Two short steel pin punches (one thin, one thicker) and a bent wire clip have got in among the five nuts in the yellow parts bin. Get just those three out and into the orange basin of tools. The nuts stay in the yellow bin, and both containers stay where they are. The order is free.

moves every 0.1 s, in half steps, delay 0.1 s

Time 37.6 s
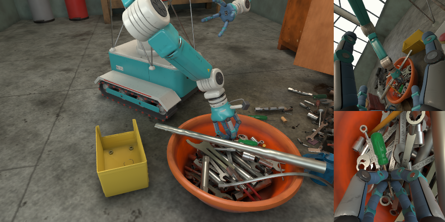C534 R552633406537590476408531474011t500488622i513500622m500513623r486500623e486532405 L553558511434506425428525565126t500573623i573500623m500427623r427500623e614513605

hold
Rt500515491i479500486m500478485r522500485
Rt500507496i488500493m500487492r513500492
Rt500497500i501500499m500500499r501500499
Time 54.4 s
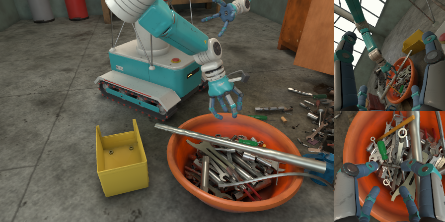C534 R547608409537590476408531474055t500466623i534500623m500534623r466500623e478516392 L553557511434506425428525565126t500573623i573500623m500427623r427500623e614513605

R468450521
R474466518
R482478513
hold
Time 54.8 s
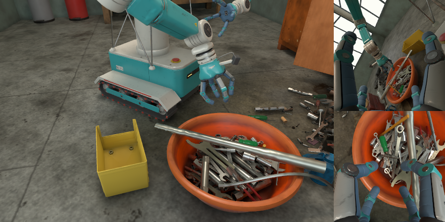C534 R540597414537590476408531474055t500466623i534500623m500534623r466500623e472509389 L553558511434506425428525565126t500573623i573500623m500427623r427500623e614513605

R497496501
hold
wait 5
R499496502
hold
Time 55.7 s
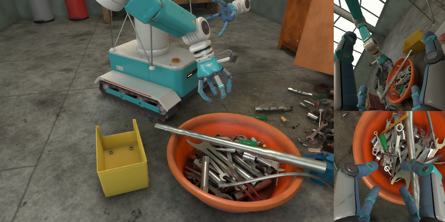C534 R539596414537590476408531474055t500466623i534500623m500534623r466500623e472509389 L553557511434506425428525565126t500573623i573500623m500427623r427500623e614513605

hold
hold
hold
hold
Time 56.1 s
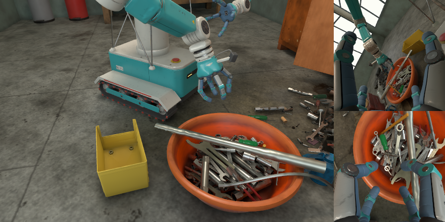C534 R539596414537590476408531474055t500466623i534500623m500534623r466500623e472509389 L553558511434506425428525565126t500573623i573500623m500427623r427500623e614513605

hold
hold
hold
hold
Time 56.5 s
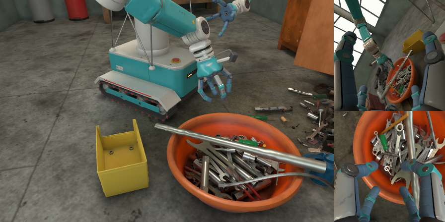C534 R539596414537590476408531474055t500466623i534500623m500534623r466500623e472509389 L553558511434506425428525565126t500573623i573500623m500427623r427500623e614513605

done
